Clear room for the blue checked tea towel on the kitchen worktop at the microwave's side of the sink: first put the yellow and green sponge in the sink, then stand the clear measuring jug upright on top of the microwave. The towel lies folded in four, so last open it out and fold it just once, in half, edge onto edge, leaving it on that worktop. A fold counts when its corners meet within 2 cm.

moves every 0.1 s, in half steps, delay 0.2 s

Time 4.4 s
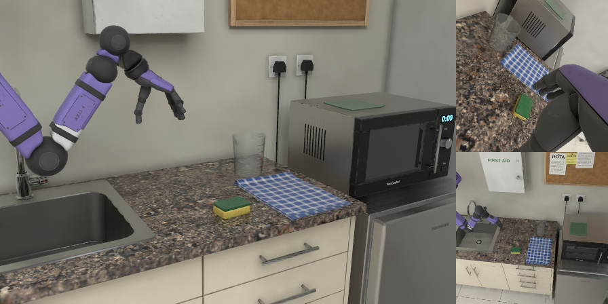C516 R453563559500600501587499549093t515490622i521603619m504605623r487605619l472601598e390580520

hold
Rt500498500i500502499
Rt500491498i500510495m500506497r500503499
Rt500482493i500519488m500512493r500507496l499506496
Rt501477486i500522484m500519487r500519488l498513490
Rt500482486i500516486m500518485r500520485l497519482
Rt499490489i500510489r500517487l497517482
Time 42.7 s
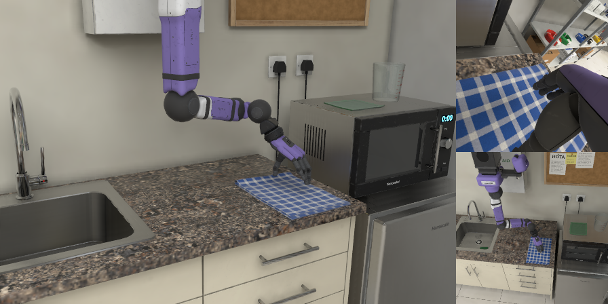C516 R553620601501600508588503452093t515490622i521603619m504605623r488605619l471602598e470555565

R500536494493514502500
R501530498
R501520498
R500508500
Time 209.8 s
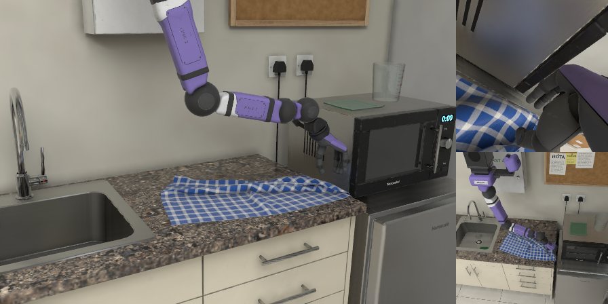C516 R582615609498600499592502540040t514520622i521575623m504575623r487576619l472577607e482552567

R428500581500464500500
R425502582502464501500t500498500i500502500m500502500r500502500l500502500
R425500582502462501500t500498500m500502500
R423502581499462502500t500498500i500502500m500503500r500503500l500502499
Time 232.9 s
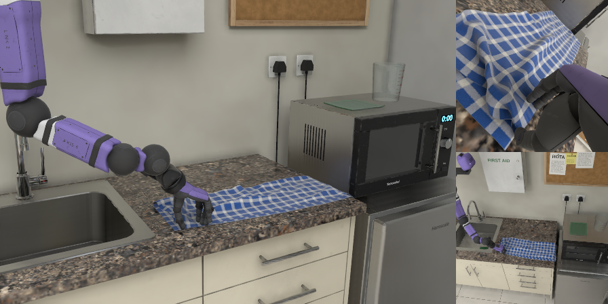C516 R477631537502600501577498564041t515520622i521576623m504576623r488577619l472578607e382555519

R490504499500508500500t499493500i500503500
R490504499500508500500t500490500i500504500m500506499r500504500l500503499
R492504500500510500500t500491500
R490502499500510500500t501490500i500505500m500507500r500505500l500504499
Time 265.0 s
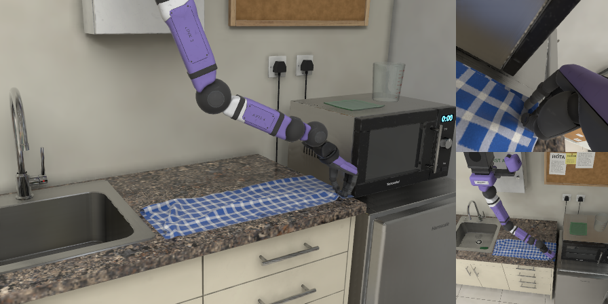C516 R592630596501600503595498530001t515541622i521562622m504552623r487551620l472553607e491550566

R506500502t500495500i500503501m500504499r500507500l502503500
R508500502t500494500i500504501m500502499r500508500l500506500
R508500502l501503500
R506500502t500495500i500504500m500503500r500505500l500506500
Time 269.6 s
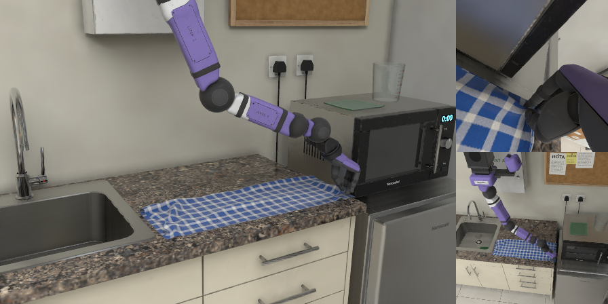C516 R594629597499600500595501530000t514549617i519560622m504557622r488552620l472554607e493549568

R511500503t501481504i501506501m500507500r500507499l500508500
R509500505t500491502i501504501m500504501r500505500l501505500
R507500504t500493500i500506500m500506500r500508500l500508500
R508500502t500499500i500503500m500503500r500504500l500505500
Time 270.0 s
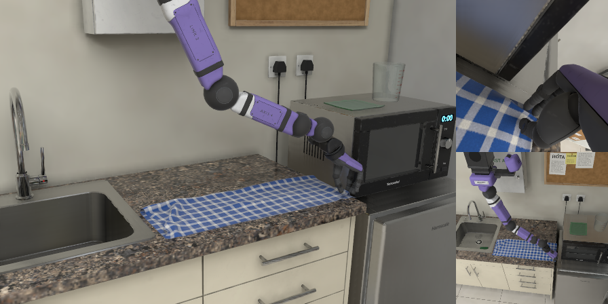C516 R597629598499600500595501530016t515531622i521563623m504563623r487561619l472563608e496548568

R506502502t500495500i500506500m500506500r500507500l500507500
R508498502t500498500i500503500m500502500r500503500l500503500
R504490501t500495500i500505500m500505500r500505500l500505500
R502480499t500497500m500503500l500503500
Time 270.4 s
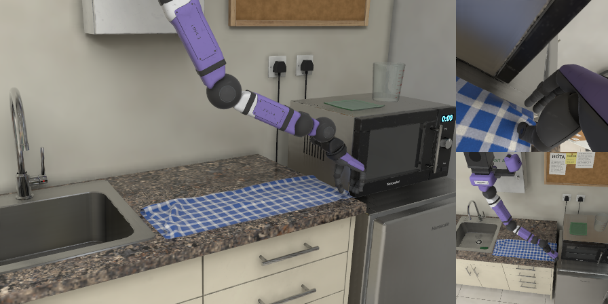C516 R598629599499600500595501530026t515527622i521568623m504569623r487569619l472571608e498547569

R502470492t500496500i500504500m500504500r500504500l500504500
R507464485t500497500
R507458477t500496500i500503500m500503500r500503500l500503500
R507460475
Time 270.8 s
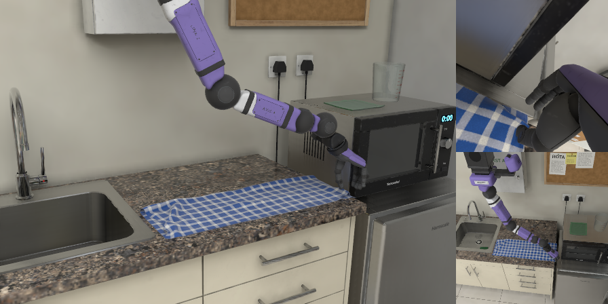C516 R599624598499600500595501530034t515523622i521573623m504573623r487573619l472575608e497547568

R506472481
hold
hold
hold
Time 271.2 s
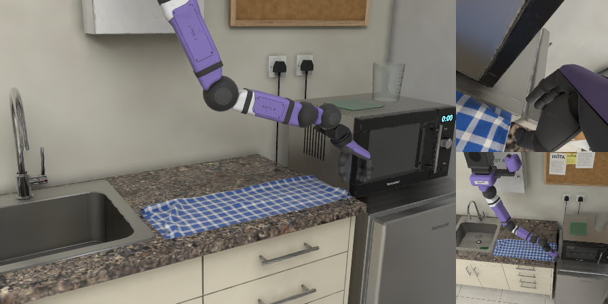C516 R600617594499600500595501530040t515520622i521575623m504575623r487575619l472577607e496548566

hold
hold
hold
R501500502
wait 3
R497506495486496498500
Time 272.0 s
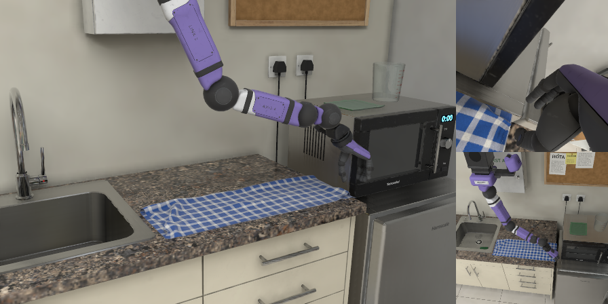C516 R600617594499600500595501530040t515520622i521575623m504575623r487575619l472577607e496548567

R492512491475490494500
R488516492469486493500
R491516489469486493500
R493516489468486495500
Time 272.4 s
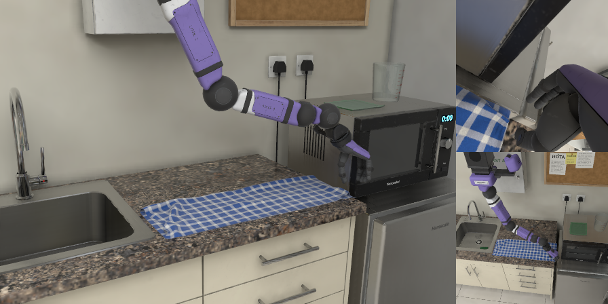C516 R600618593500600491594503533040t515520622i521575623m504575623r487575619l472577607e495548568

R491516489468486495500
R489516488466486494500
R489516488467486492500
R491516489469486493500
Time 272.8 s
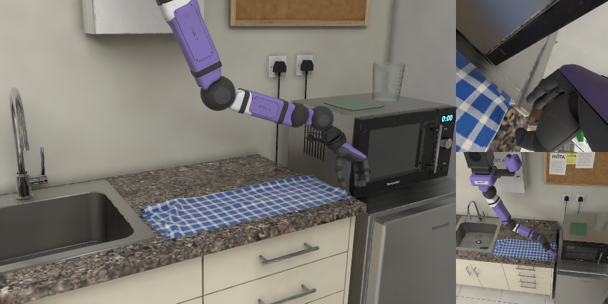C516 R598621590506595470591507541040t515520622i521575623m504575623r487575619l472577607e494549571

R491518489471486493500
R492518498480490496500
R493518504
R496518507
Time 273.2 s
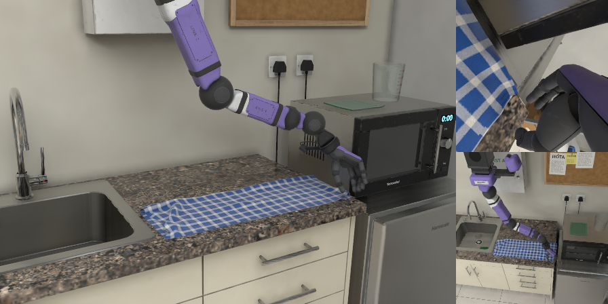C516 R596625587515586451587513548040t515520622i521575623m504575623r487575619l472577607e493549574

R496518507
R496510505
hold
R500500500
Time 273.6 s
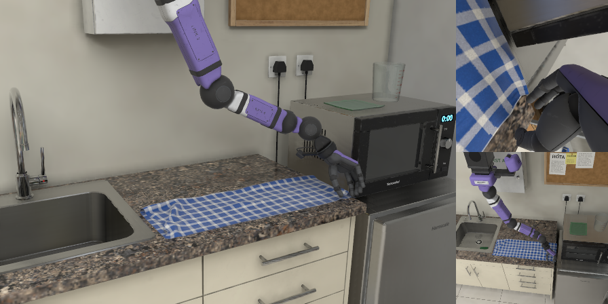C516 R595628588516584448586514549040t515520622i521575623m504575623r487575619l472577607e493548576

hold
R502500501502502501500
R502500501511512505500
R502498499520522508500
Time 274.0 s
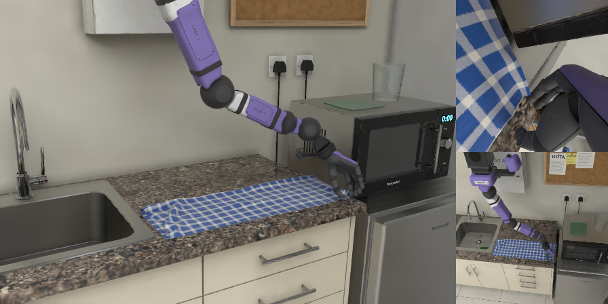C516 R595629588516584448586514549040t515520622i521575623m504575623r487575619l472577607e493548576

R502496499526528510500
R501498498528530511500
R502498501528530511500
R502498501528528511500
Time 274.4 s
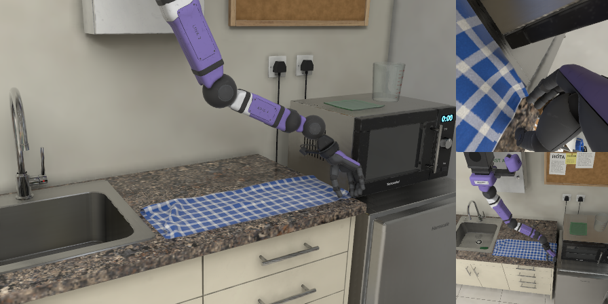C516 R595629588506590457591513539040t515520622i521575623m504575623r487575619l472577607e495547575

R501500504528528511500
R501502502528528512500
R501502504528528512500
R499502504526528510500
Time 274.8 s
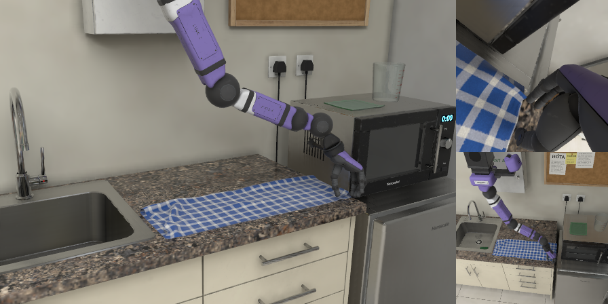C516 R595629589492597476597513523040t515520622i521575623m504575623r487575619l472577607e498547573

R497502503517518505500
R499500502508506502500
R500500500
hold
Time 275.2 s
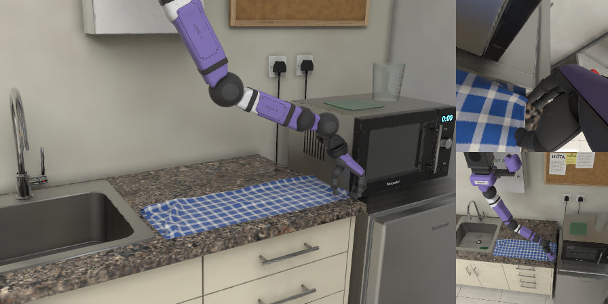C516 R594629591483598495598517508040t515520622i521575623m504575623r487575619l472577607e500546571

hold
R498500501
R494498505
R492500506
R494500507
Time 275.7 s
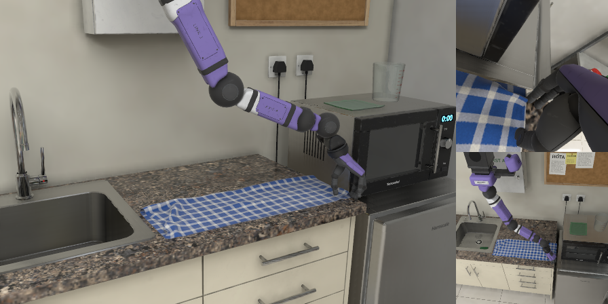C516 R594629591483598496598517508040t515520622i521575623m504575623r487575619l472577607e500546571

R498500506
R500500508
R502498507
R504498507
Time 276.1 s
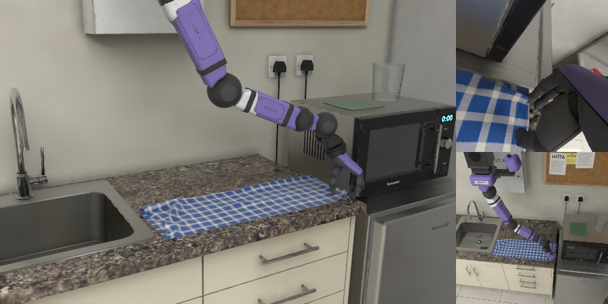C516 R593629592483598496598517508040t515520622i521575623m504575623r487575619l472577607e498547571

R507498506
R507498506
R507496504
R509496505
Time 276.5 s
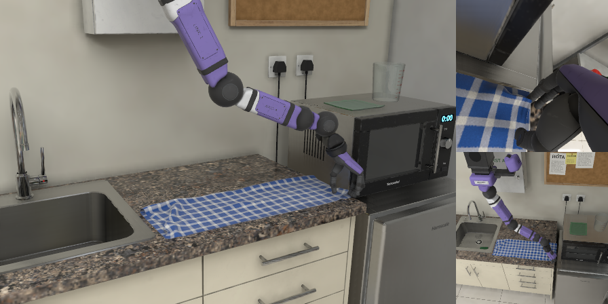C516 R594629594483598496598517508040t515520622i521575623m504575623r487575619l472577607e500546572

R505498504
hold
hold
hold
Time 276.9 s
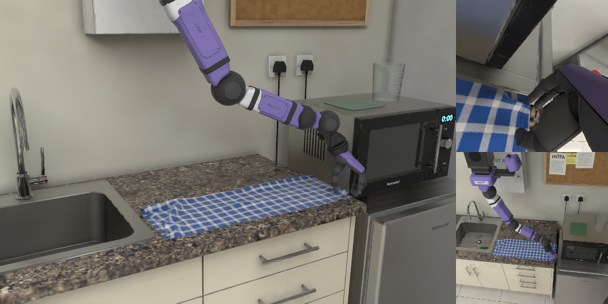C516 R595628595483598496598517508040t515520622i521575623m504575623r487575619l472577607e501545572

R501500504502492494500t500502500i500498500r500499500l500499500
R502498509505484489500t500504500i500497500m500497500r500497500l500497500
R501500511506480487500t501510498i500494499m500497499
R505498512507480485500t500503500i500497500m500497500r500497500l500497500
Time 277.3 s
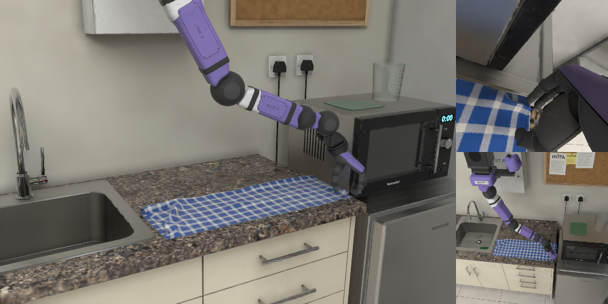C516 R595628595486599496598515512039t515521622i521574623m504575623r487575619l472576607e500545572

R504500514507480485500t501506499i500495500m500498500r500497500
R503500509506480487500t501515495i499491498m500496499r500496500l500497500
R502504507503486490500t500501500i500499500m500499500
R500510500t501509497i500494499m500496499r500496500l500495500
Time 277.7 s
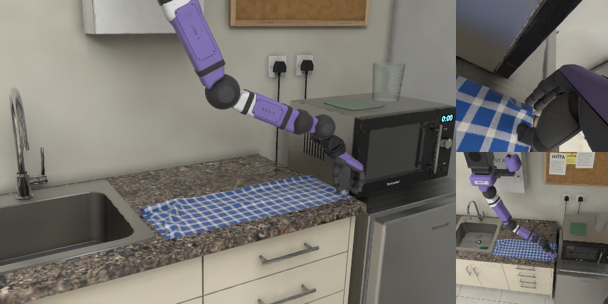C516 R596628598496600499596504526027t516528621i521568623m504571623r487571619l472573607e497547569

R498510501500500500500t499494503i500503501m500499501
R500506500t499497502i500500501m500497500
Rt499499501i500501500m500500501
Rt502518493i500489497m500495498
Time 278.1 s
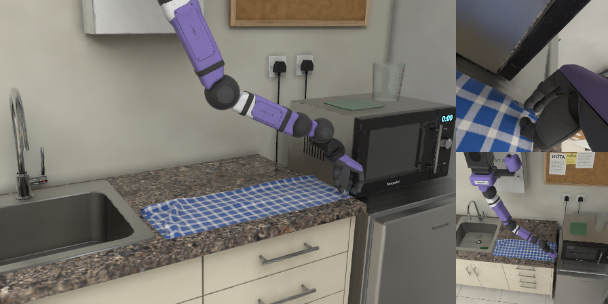C516 R597629598499600499595502530018t516533620i521565623m504568622r487567619l472568607e497548569

Rt500499501i501500500m500498501
Rt500495502i500503501m500501501r500497500l500498500
Rt500502500i500499500m500499500r500495500l500495500
Rt499497501i500499500m500497500r500498500l500498500
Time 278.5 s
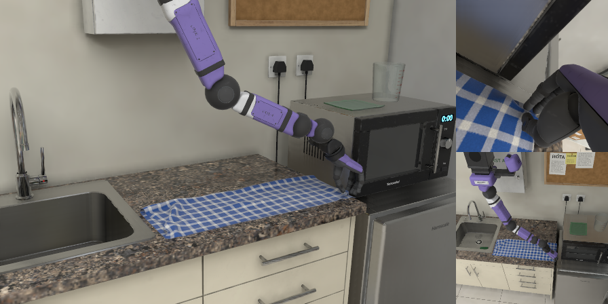C516 R597630598498600499595502530010t516538620i521561622m504565622r487566619l472568607e497547569

Rt501510497i500494499m500495499r500496500l500496500
Rt499497502i500501500m500498500r500498500l500499500
Rt500505499i500499500m500499500
Rt502517493i499490497m500494498
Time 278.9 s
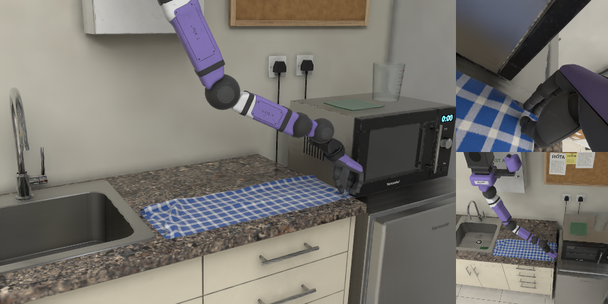C516 R597630598498600499595502530008t516538620i521560622m504563622r487562619l472563607e497547569

Rt500501500i500497500m500499500
Rt501509496i500492498m500496499r500495500l500495500
Rt503522488i499484495m501494498l500494500
Rt505532479i499478491m501489496r500495500
